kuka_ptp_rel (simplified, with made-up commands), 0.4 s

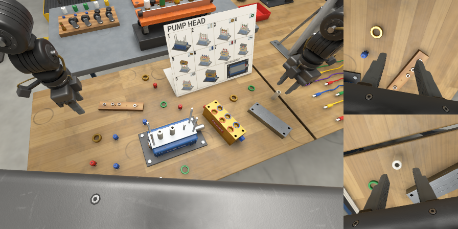R joints 101 44 -124 77 -66 14 10, 575 -447 95, 0 0 -100, -92 -39 0, 41. L joints 112 52 -121 129 -71 2 96, 411 341 150, 1 0 -100, 92 39 0, 49. Torso joints 743. Base. Head 3 60. Camera 117 4 622, 50 2 -87, 5 -100 0

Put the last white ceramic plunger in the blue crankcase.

R: PTP_REL {A1 -0.63, A2 -0.31, A3 -0.02, A4 -1.05, A5 0.39, A6 0.07, A7 -0.58}
R: GRIP(33.8)
L: PTP_REL {A1 0.06, A2 0.00, A3 0.01, A4 -0.07, A5 -0.03, A6 0.10, A7 -0.06}
